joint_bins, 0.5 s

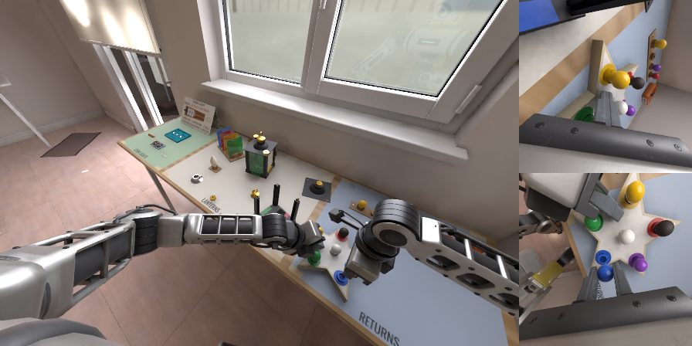R joints 40 47 -62 125 56 -98 3, 320 -171 91, 1 0 -100, 90 -43 1, 26. L joints 43 19 -83 96 -144 39 -80, 390 -111 39, 28 -67 -69, 21 -66 72, 0. Torso joints 456. Base. Camera 119 18 555, 72 15 -68, 21 -98 0

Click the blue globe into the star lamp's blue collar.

126 127 126 128 125 129 129 1 128 128 128 128 128 128 128 0 128 128 128 128
